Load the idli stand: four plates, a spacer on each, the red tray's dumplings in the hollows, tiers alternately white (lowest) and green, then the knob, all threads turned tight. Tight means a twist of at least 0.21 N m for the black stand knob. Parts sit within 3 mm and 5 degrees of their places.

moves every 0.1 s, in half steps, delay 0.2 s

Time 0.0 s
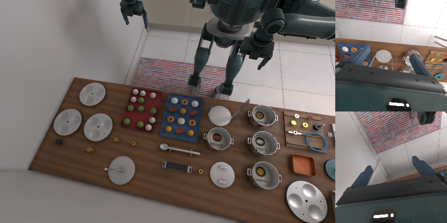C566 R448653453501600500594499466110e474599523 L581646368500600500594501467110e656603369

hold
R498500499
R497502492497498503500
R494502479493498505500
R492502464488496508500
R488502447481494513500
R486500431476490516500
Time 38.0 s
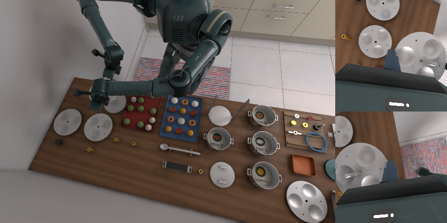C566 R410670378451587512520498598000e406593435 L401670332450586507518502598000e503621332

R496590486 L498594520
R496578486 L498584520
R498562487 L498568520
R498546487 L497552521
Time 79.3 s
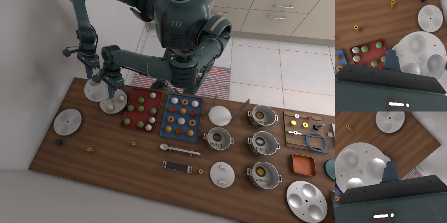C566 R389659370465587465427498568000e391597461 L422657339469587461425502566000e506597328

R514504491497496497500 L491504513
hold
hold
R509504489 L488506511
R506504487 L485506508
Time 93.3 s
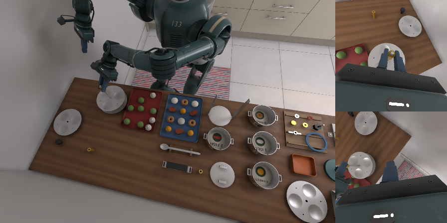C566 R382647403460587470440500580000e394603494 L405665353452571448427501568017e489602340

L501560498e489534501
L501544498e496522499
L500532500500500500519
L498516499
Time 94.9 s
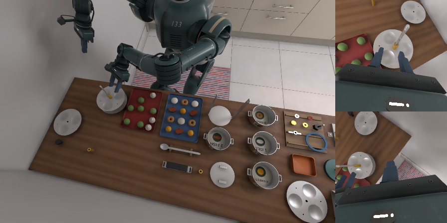C566 R382647403460587470440500580000e394603494 L418670358449575457436501577042e494603335

L549554453510536485500e579522447
L541568462506530487500
L532568470505524488500
L523556477502516491500
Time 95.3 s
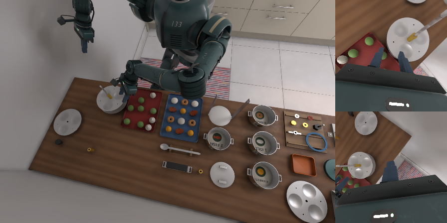C566 R382647403460587470440500580000e394603494 L429678347449583478460500592042e513603321

L516538485502510494500
L507518492
hold
hold
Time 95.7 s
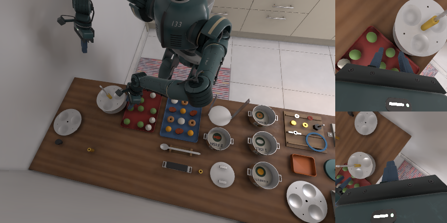C566 R382647403460587470440500580000e394603494 L434689343452586485471500596042e519609316

hold
L495512503498502499500
L489526504
L489542504
L490550502e482526503
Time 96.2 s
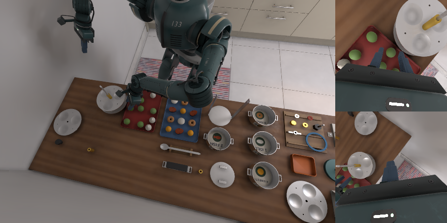C566 R382647403460587470440500580000e394603494 L433690343452586485471500596042e518610316

L496544502
L499532502500500500490
L500516500
L500506500
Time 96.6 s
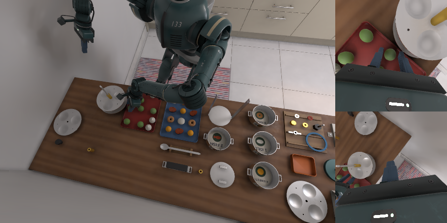C566 R382647403460587470440500580000e394603494 L431699343452587485472501596042e514616317

L500502500500500500496
L500500500
L500484500
L498466499
L493440499500506500500
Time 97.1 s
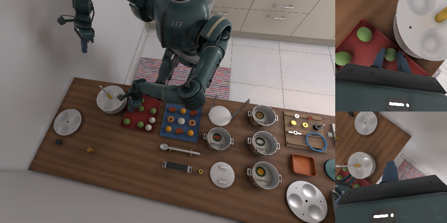C566 R382647403460587470440500580000e394603494 L431701343452587485472501596034e514617317

L482426500500514500500e509452505
L461434495500528500500e501458508
L441450494500542500500
L430458495502550501500
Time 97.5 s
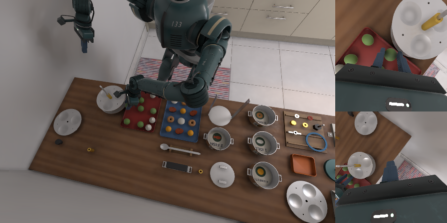C566 R382647403460587470440499580000e394603494 L430690343452587488476501597034e516611317

L429460496502552501500
L433462497502548501500
L442466497500542503500
L454474497500532503500
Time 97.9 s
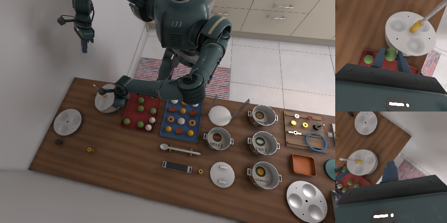C566 R382647403460587470440499580000e394603494 L417681342451587504509500600034e513610319

L470484498500522503500
L484494500500512500500
L493500502500504500500
hold
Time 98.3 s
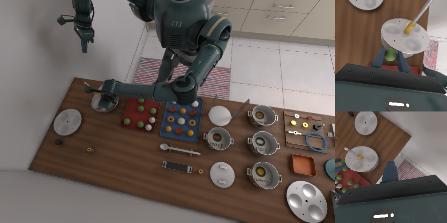C566 R382647403460587470440499580000e394603494 L408675341453587516533500594034e507615321

L499502502
hold
L499504502
L502506501
L503510500
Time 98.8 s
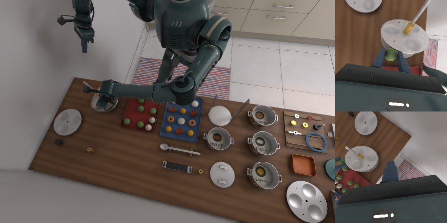C566 R382647403460587470440499580000e394603494 L407675341453587517535500594034e506615321

L503514500
L503514500
L503516500
L502518501
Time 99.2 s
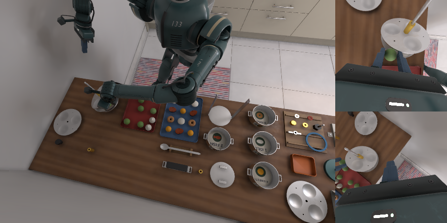C566 R382647403460587470440499580000e394603494 L408676340453587517535500594034e507616321

L503518503
L503518503
L506514500
L506512500
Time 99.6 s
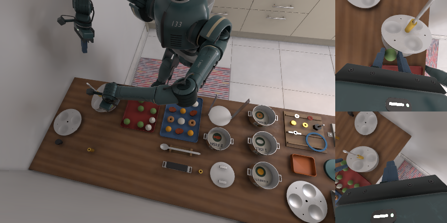C566 R382647403460587470440500580000e394603494 L409679340453587517535500594034e508617320

L504510498
L504510498
L504510498
L503510500
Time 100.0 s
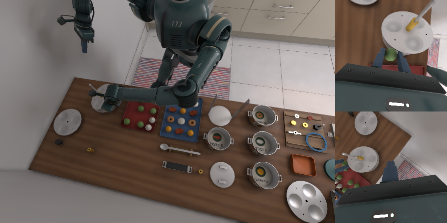C566 R382647403460587470440499580000e394603494 L410681339453587517535500594034e508618320

L502508501
hold
hold
hold
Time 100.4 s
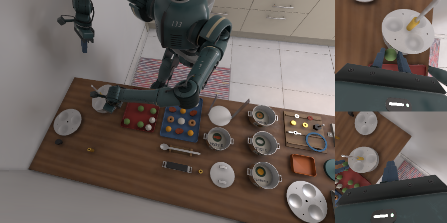C566 R382647403460587470440499580000e394603494 L411683339453587517535501594034e509619319

L499504504
L500508503
L502510501
L504512501
L504514501
L506514500
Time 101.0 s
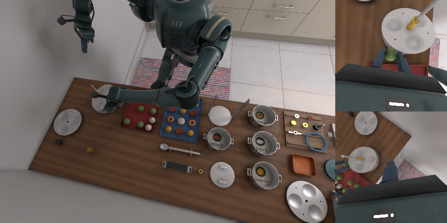C566 R382647403460587470440499580000e394603494 L412684339453587517535500594034e510619319

L505514497
L507514495
L508514497
L508512497
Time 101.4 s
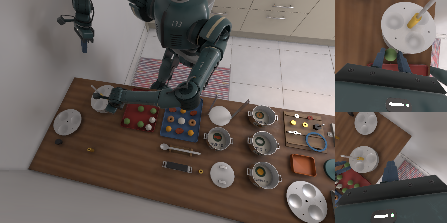C566 R382647403460587470440500580000e394603494 L412686339453587517535500594034e510620319

L505510497
L505510497
L510508498
L513506498
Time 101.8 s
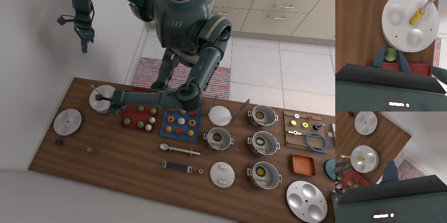C566 R382647403460587470440500580000e394603494 L414689338453587517535500594034e511622318

L515502498
L517502496
hold
L504500498
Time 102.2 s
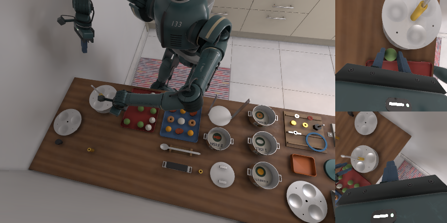C566 R382647403460587470440500580000e394603494 L416690337453587517535500594034e514622317

hold
hold
R500508497502508494540
R501520496506518490540
R501532493510528482540
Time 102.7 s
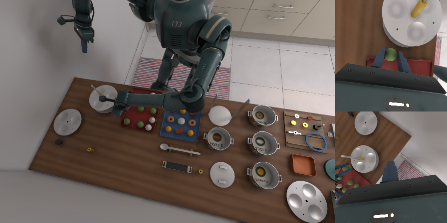C566 R382647403460587470440500580000e394603494 L418690337453587517535500594034e515622316

R501542493511538478540
R502546491512542474540e491482444
R504548490511544472540e492486445
R503546487508546470540
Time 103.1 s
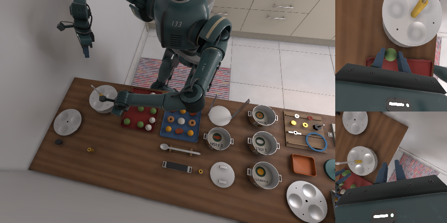C566 R382653402465592483457500590025e392600486 L418690337453587517535500594034e515622316

R503548487506546468540
R505546486504544469540
R505544486499544470540
R505544483497546470540
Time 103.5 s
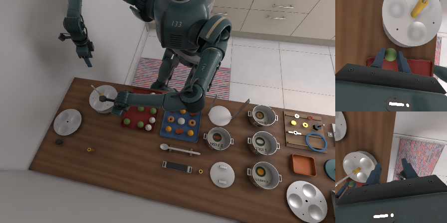C566 R383663399483599498489500599061e390599476 L418690337453587517535500594034e515622316

R505544483494546471500
R504544480492544469500
R503544481491544471500
R502544480488544471500
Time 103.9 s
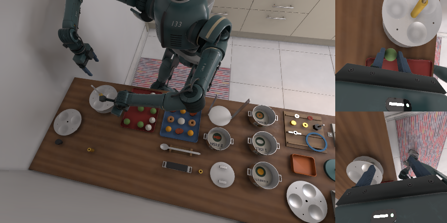C566 R384673396505600499522500598097e388604471 L418690337453587517535500594034e515622316

R501542477486546474500
R500540476484544476500e497524513
R500542476481546476500
R499542477479544479500
